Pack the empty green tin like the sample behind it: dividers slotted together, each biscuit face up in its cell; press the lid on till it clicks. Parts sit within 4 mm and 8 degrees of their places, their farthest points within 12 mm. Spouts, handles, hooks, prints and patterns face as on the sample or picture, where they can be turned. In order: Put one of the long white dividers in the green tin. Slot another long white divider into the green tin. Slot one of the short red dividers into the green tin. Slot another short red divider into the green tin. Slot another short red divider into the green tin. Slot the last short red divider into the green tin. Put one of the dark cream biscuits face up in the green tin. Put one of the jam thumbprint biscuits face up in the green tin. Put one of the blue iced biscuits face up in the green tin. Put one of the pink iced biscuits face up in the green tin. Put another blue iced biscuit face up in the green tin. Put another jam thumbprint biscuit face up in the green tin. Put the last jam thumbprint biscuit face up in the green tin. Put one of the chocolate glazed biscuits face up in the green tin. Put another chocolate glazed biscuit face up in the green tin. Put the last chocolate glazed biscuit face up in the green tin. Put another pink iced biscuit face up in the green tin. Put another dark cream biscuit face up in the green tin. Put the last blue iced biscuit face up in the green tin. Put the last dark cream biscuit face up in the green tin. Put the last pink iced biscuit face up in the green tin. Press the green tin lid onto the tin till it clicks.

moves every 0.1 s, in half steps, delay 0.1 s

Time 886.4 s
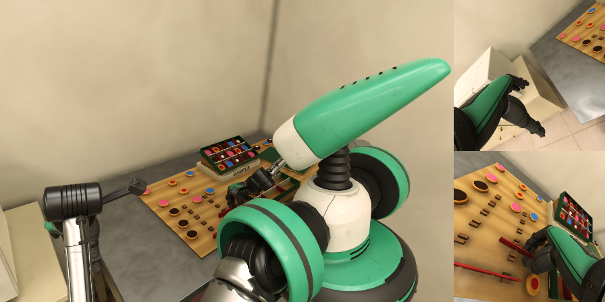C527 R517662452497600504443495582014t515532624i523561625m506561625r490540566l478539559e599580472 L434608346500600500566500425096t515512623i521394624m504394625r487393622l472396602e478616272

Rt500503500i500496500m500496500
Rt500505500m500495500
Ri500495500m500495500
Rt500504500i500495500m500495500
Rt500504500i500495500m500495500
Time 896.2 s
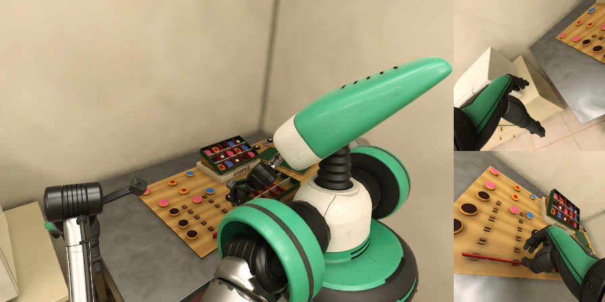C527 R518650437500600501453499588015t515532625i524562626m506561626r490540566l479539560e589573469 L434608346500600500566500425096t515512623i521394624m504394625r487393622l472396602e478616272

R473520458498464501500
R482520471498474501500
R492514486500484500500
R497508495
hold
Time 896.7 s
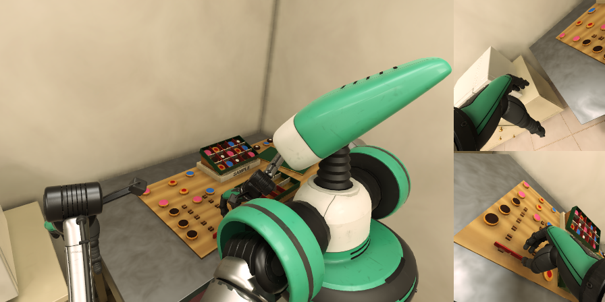C527 R512654428500600501431500572015t515532625i524562626m506561626r490540566l479539560e583576468 L434608346500600500566500425096t515512623i521394624m504394625r487393622l472396602e478616272

hold
hold
R503506496502502504500
R502512495507502508500
R502522495e482508496
R499526498
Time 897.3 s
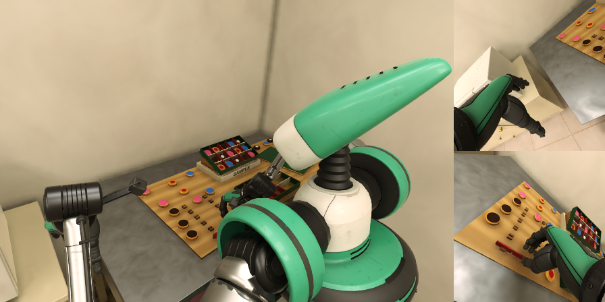C527 R512656427497600503432496573015t515532625i524562626m506561626r490540566l479539560e581577468 L434608346500600500566500425096t515512623i521394624m504394625r487393622l472396602e478616272

R498530501
R498528501
R500518500
hold
hold
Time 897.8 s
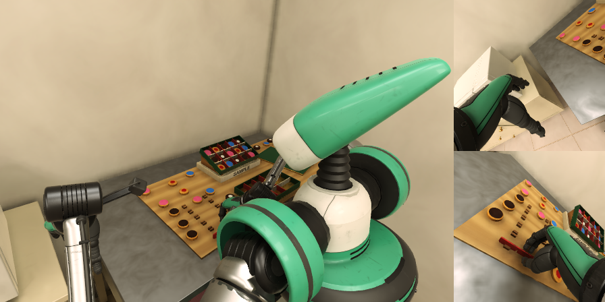C527 R511662427497600503432495573015t515532625i524562626m506561626r490540566l479539560e579580468 L434608346500600500566500425096t515512623i521394624m504394625r487393622l472396602e478616272

Rt500504500i500496500m500496500
Rt500506500i500493500m500494500
Rt500506500m500494500
Rt500506499i500493499m500494499
Rt500505499i500494499m500494499
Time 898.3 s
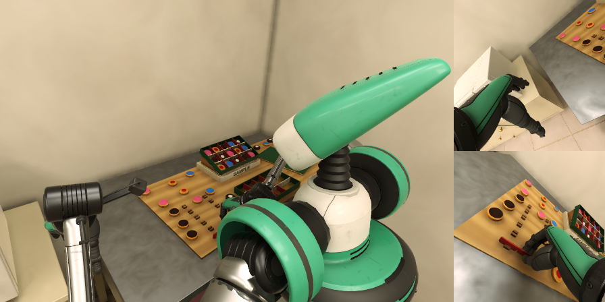C527 R511662427497600503432495573002t515538625i524555626m506555626r490540566l479539560e579580468 L434608346500600500566500425096t515512623i521394624m504394625r487393622l472396602e478616272

Rt500502500i499497500m500498500
Rt500505498i499498499m500498499r500500499l500500499
Rt501508497i499498498m500498498r500500497l500500497
Rt501509497i499496498m500496498
Rr500500497l501500497
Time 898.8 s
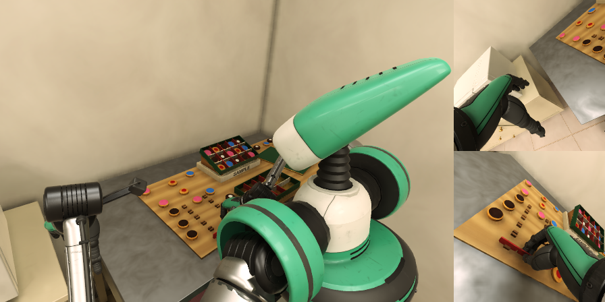C527 R511662427497600503432495573000t515539624i524554625m507554625r490540564l479539557e579580468 L434608346500600500566500425096t515512623i521394624m504394625r487393622l472396602e478616272

R500488500r500500497l501501497
R500470500r500500497
R506454506500504500500e519472501
R513450516500512500500i499496499r500501498l500501498e527468504
R525454534500522500500e536474503
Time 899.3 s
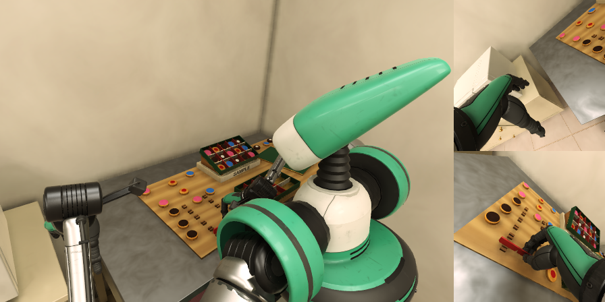C527 R512655429497600504434495575000t515539624i524553626m507553626r491540560l479540554e583576468 L434608346500600500566500425096t515512623i521394624m504394625r487393622l472396602e478616272

R540466553500532500500e553484510
R551478568500538500500t501507498r499501499e563494511
R554484573500542500500e565498510
R554488573500542500500e563502507
R554490573500542500500e561502503
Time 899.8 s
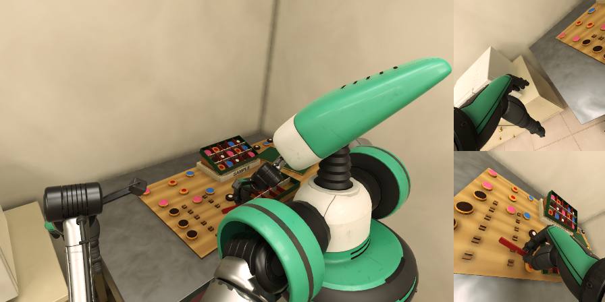C527 R524649445497600504461495592000t515539624i524553626m507553626r490541558l479541553e598574471 L434608346500600500566500425096t515512623i521394624m504394625r487393622l472396602e478616272

R554494573500540500500e565504503
R555496572502540499500e556508499
R555494575502542499500e555508497
R555496575502542499500e553508496
R554498573500542500500
